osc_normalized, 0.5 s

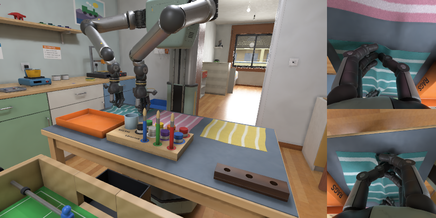R 366 -189 19, 1 1 -100, -99 -16 -1, 0, tips 0 11 137, 23 4 141, 0 18 147, -23 4 141. L 339 3 18, 1 0 -100, 99 17 1, 0, tips 0 0 143, 23 -16 145, 0 -14 146, -23 -16 145. Base. Camera 1027 662 318, -77 -56 -29, -59 80 2

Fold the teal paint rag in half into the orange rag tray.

[0.010, 0.004, 0.014, 0.000, 0.000, 0.000, 1.00, 0.000, -0.160, 0.115, 0.000, 0.033, 0.033, 0.000, 0.077, 0.045, 0.000, 0.030, 0.037, -0.001, -0.001, 0.015, 0.000, 0.000, 0.000, 1.00, 0.000, 0.000, 0.000, 0.000, 0.045, 0.000, 0.000, 0.025, 0.002, 0.000, 0.055, 0.004, 0.000, 0.000, 0.000]
